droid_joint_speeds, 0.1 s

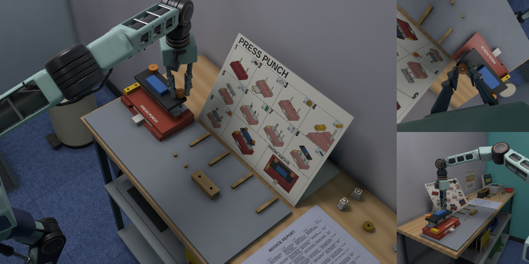R joints 21 59 57 67 133 -77 140, 647 70 137, 0 0 -100, -95 33 0, 27. Torso joints 369. Base. Camera 210 -821 1117, 31 56 -76, 87 -49 0

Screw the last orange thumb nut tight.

[-0.14, -0.12, -0.34, -0.03, 0.29, 0.10, 1.70, 0.74, 0.000, 0.000, 0.000, 0.00]
